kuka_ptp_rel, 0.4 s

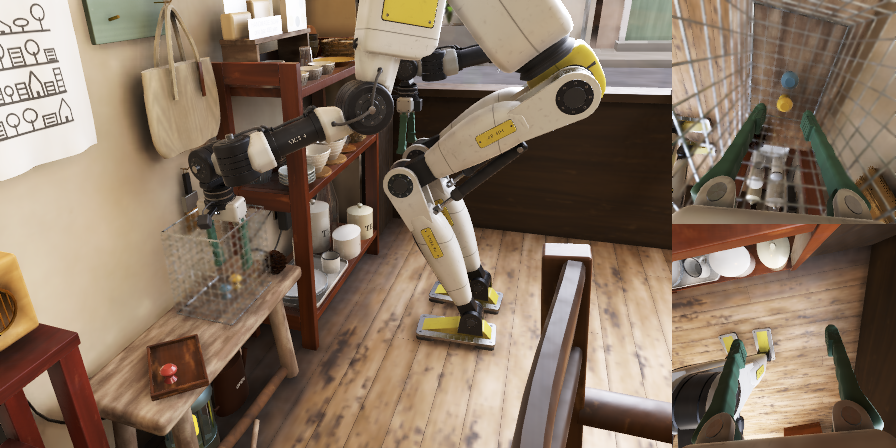R joints 2 10 -16 123 17 -86 2, 249 -260 465, 0 0 -100, 0 -100 0, 124. L joints 45 10 34 68 -51 -78 -73, 475 488 385, 0 -9 -100, 100 3 0, 56. Torso joints 252. Camera -148 1371 951, 34 -84 -42, -93 -36 -4

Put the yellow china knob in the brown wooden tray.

R: PTP_REL {A1 -0.01, A2 -0.06, A3 0.06, A4 -0.01, A5 -0.02, A6 0.01, A7 -0.07}
L: PTP_REL {A1 0.26, A2 3.44, A3 -7.45, A4 -8.01, A5 7.11, A6 8.07, A7 -1.81}
L: GRIP(50.0)
